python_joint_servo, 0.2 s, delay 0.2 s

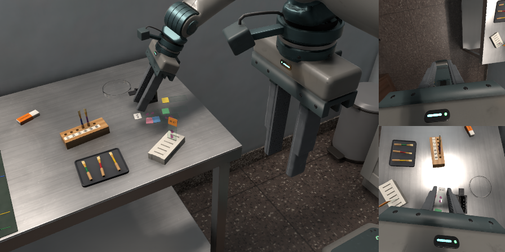R joints 66 82 -79 97 69 -51 32, 611 -630 47, 49 -9 -87, -17 -99 0, 32. L joints 106 5 -85 78 -75 99 -104, 597 -74 305, 0 0 -100, 0 -100 0, 38. Torso joints 663. Camera 889 207 678, -35 -69 -64, -88 47 -2
right.servo_j([1.150, 1.436, -1.372, 1.697, 1.209, -0.893, 0.558])
right.gripper.move(0.032)
left.servo_j([1.857, 0.081, -1.479, 1.369, -1.312, 1.736, -1.818])
left.gripper.move(0.038)
torso.move(0.663)

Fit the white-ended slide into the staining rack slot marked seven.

right.servo_j([1.140, 1.431, -1.376, 1.693, 1.197, -0.884, 0.576])
left.servo_j([1.857, 0.083, -1.479, 1.373, -1.312, 1.736, -1.817])
